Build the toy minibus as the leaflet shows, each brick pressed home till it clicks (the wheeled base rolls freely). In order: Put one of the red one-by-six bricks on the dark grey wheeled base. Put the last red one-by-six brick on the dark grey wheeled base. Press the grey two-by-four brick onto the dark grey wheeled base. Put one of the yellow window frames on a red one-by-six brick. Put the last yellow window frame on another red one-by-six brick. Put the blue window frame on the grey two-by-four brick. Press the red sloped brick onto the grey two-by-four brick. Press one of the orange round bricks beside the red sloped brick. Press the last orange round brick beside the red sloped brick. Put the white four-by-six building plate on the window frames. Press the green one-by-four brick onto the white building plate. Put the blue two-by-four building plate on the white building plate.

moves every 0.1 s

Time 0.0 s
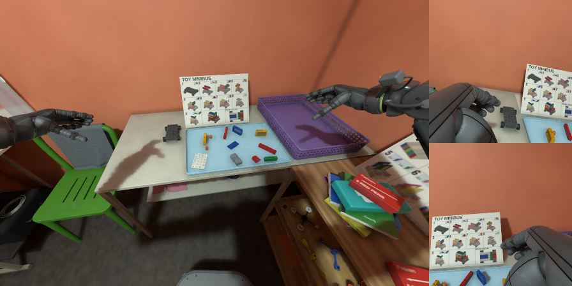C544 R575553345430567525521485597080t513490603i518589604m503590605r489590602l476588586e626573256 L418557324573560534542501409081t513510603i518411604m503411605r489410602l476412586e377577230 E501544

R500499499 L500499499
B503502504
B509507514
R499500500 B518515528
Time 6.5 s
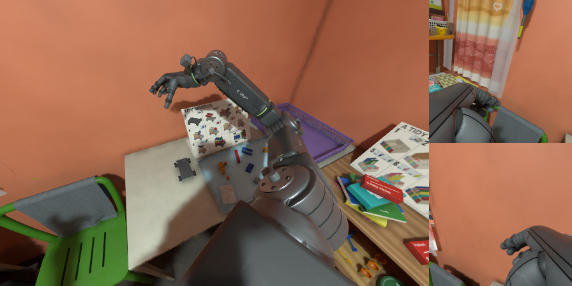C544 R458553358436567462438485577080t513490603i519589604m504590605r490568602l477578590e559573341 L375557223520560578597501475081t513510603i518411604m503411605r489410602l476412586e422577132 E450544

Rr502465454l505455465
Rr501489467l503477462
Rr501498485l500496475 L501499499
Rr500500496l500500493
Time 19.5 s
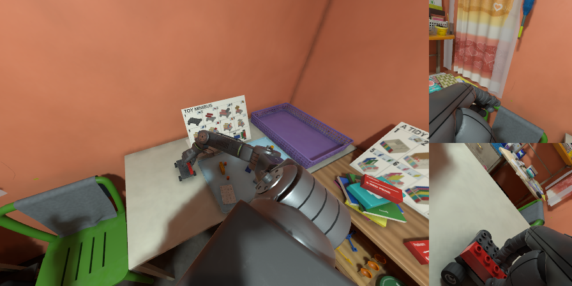C543 R468656369488599508412493454009t514529604i520551605m507550604r491536548l481535544e547600332 L375557223520559578597501475081t513510603i518411604m503411605r489410602l476412586e422577133 E450544

R500511500499500502500l501500499
R500512500
R500511500499500501500
Rt505538477m498482491
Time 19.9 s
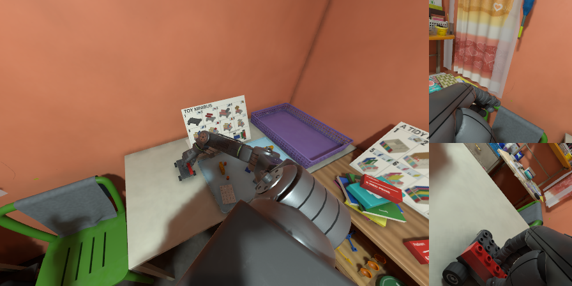C543 R468657369486599508412491454009t513529604i520551605m506550604r491536547l482535543e546601332 L375557224520559578597501475081t513510603i518411604m503411605r489410602l476412586e421577133 E450544

hold
R500508499
R500505499500500498500
R500503499501500497500
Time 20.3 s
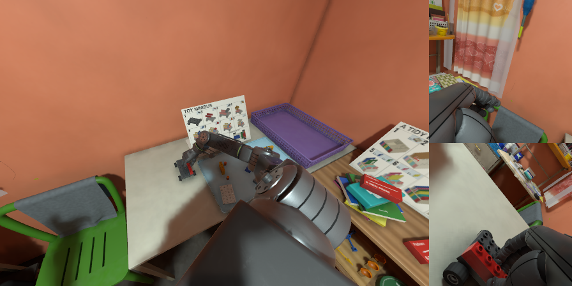C543 R468657369486599508412491453009t513529604i520551605m505551605r491536547l482535543e546601332 L375557224520559578597501475081t513510603i518411604m503411605r489410602l476412586e421577133 E450544

R500502499502500496500
hold
hold
R500502499500500499500
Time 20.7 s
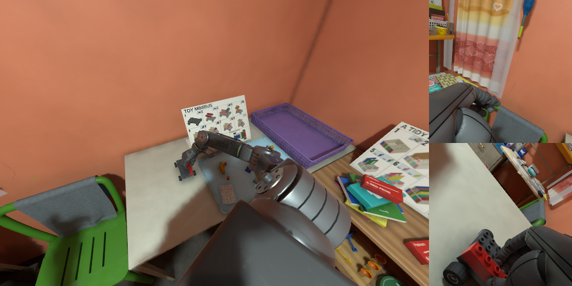C544 R468657369489599509412495453009t513529604i520551605m505551605r491536547l482535543e547600332 L375557224520560578597501475081t513510603i518411604m503411605r489410602l476412586e422577132 E450544

hold
hold
hold
hold
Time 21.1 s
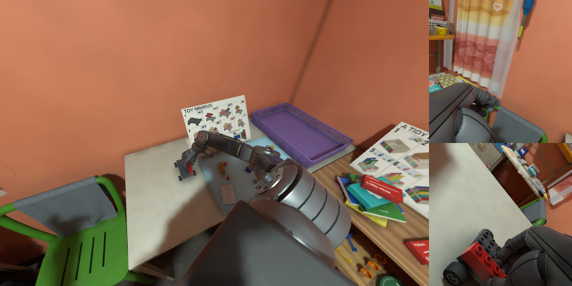C544 R468657369490599509412495454009t513529604i520551605m505551605r491536547l482535543e547600332 L375557224520560578597501475081t513510603i518411604m503411605r489410602l476412586e422577132 E450544

Rt504530485i498486495m499486493
R501501499t501511497i499495499m500495498
Rt500499500i500501500m500501500
R500500500t500499500i500501500
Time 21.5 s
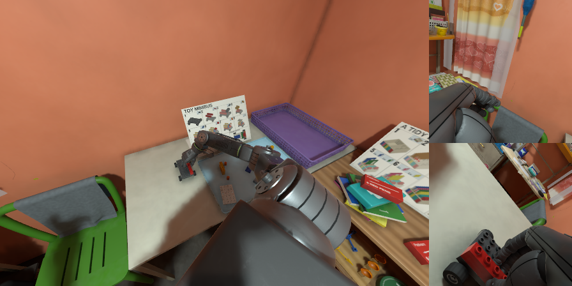C544 R468657369490599509412495453012t513527605i519552605m505552605r491536547l482535543e547600332 L375557223520560578597501475081t513510603i518411604m503411605r489410602l476412586e422577132 E450544

Rt500499500i500502500m500502500
R501498500t500499500i500502500m500502500
R501490499t500494499i500506500m500506500r500499501l500499501
R502481499500501500500t500487499i500513500m500511500
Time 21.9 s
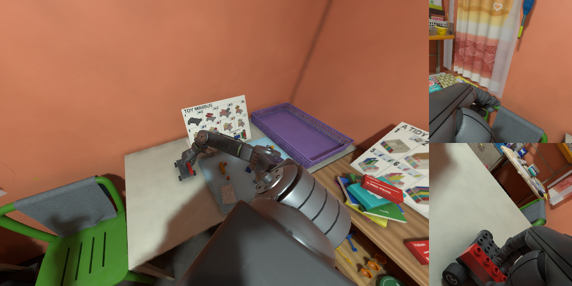C544 R468656368490599509412495454020t513524604i520556605m505556605r491535547l482535543e548600332 L375557223520560578597501475081t513510603i518411604m503411605r489410602l476412586e422577132 E450544

R507478500501504500500r500498505l500498504
R515479501502508501500t500492500i500506500m500507500r500499504
R527484501503514502500
R537488502504519503500r500501503e551477494
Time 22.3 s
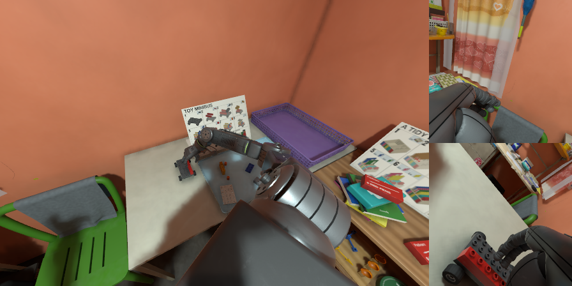C544 R473649369490599512407496463038t512514604i520565605m505564605r491534552l482533547e555596332 L375557223520560578597501475081t513510603i518411604m503411605r489410602l476412586e422577132 E450544

R544492501505522504500r500501503l501500501
R547494501506523504500l501500501
R548495501506524505500r500500502l500500501
R547495502506524505500l500500501
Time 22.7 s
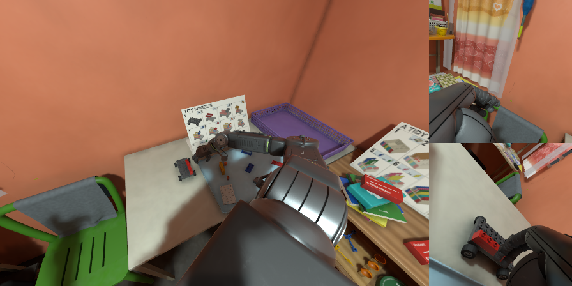C544 R488648370490597522401493488038t513513604i520565605m505565605r492535554l482533548e573586329 L375557223520559578597501475081t513510603i518411604m503411605r489410602l476412586e422577132 E450544

R545496502505523504500l500500501
R540497501505520504500r500499501l500500501
R536498498504519505500l500500501e526478485
R538498498503520506500l500500501e534514461
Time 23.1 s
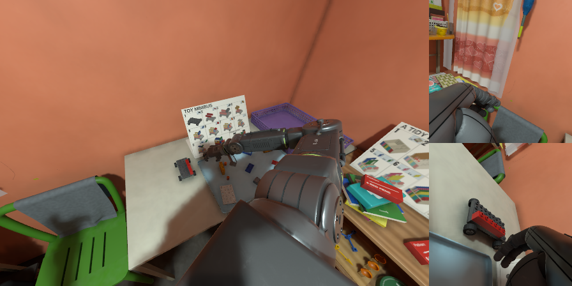C544 R500647371491595529401488510038t513513604i520565605m505565605r492534556l482533549e582570328 L375557223520560578597501475081t513510603i518411604m503411605r489410602l476412586e422577132 E450544

R546499500503523505500l501500501
R554498504504525504500
R557500504504526503500
R556501504504527503500
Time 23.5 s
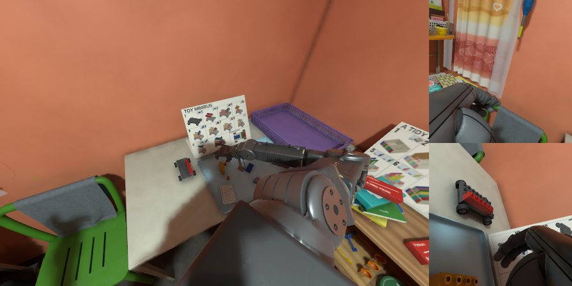C544 R515646372494594534408481534038t513514604i520565605m505565605r492534556l482533550e593581310 L375557223520560578597501475081t513510603i518411604m503411605r489410602l476412586e421577132 E450544

R555502503503527504500
R554503503502527504500
R552503502501526504500
R551503502500526504500
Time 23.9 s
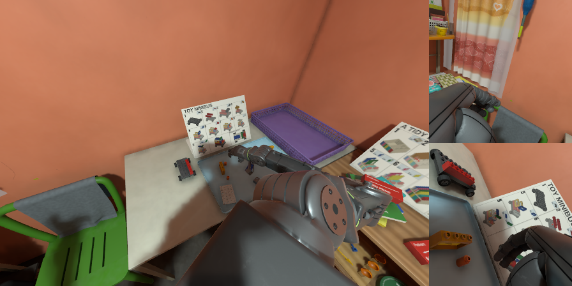C544 R532646374499593537422476558038t513514604i520565605m505565605r492534556l482533550e597592291 L375557224520560578597501475081t513510603i518411604m503411605r489410602l476412586e422577132 E450544

R550504502500527504500
R550504503499527504500
R549505503498527503500
R548505503497526503500
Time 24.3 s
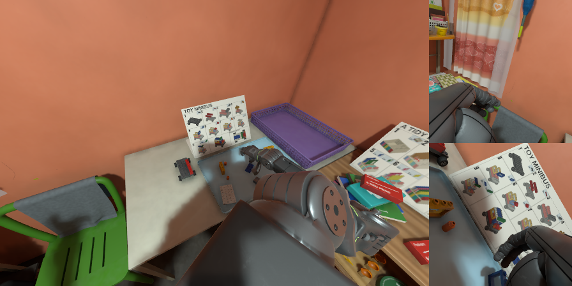C544 R548646375505593536443473578038t513514604i520565605m505565605r492534556l482533550e594599278 L375557224520560578597501475081t513510603i518411604m503411605r489410602l476412586e422577132 E450544

R547506502497526503500
R547506502496526504500
R546506502495526504500
R545507503494526504500
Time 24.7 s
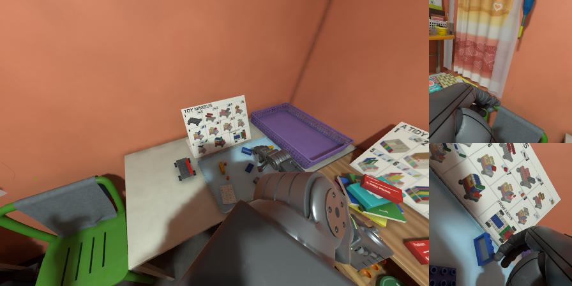C544 R563647376511595530468475591038t513514604i520565605m505565605r492534556l482533550e590605272 L375557224520560578597501475081t513510603i518411604m503411605r489410602l476412586e422577132 E450544

R544508503494526503500
R543508503493526503500
R543509503492526503500
R543509503492526503500
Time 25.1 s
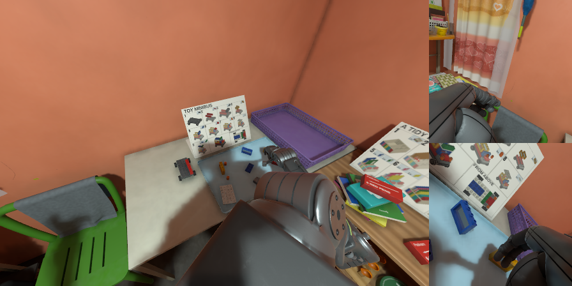C544 R577649377514597520495480598038t513514604i520565605m505565605r492534556l482533550e586609272 L375557224520560578597501475081t513510603i518411604m503411605r489410602l476412586e422577132 E450544

R542510504491525504500
R542512504491525503500
R540514503491524503500
R537515503492522503500
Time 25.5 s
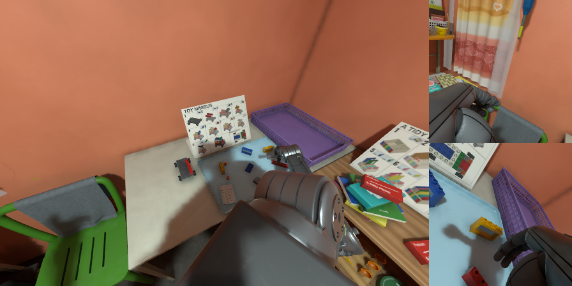C544 R591652378515599508522489597038t513514604i520565605m505565605r492534556l482533550e583612277 L375557224520560578597501475081t513510603i518411604m503411605r489410602l476412586e422577132 E450544

R530517502493518502500
R522518501495514502500
R513517500496509501500
hold
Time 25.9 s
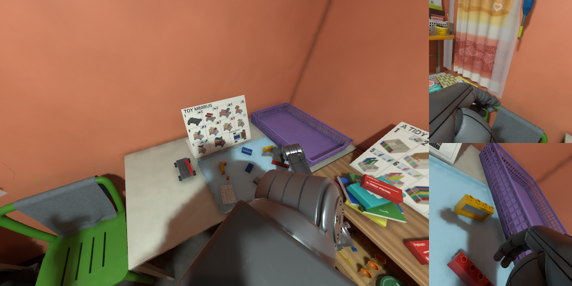C544 R598657379513599501536494593038t513514604i520565605m505565605r492534556l482533550e581613281 L375557223520560578597501475081t513510603i518411604m503411605r489410602l476412586e421577132 E450544

hold
hold
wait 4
R500501500
hold
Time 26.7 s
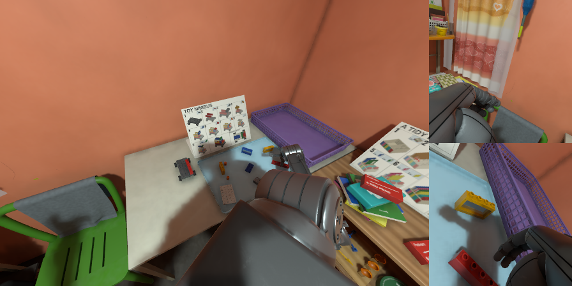C544 R598658379513599500537495593038t513514604i520565605m505565605r492534556l482533550e580613282 L375557224520560578597501475081t513510603i518411604m503411605r489410602l476412586e422577132 E450544

hold
hold
R500506501t500502500i500498500m500498500
R500512501t500505500i500496500m500496500
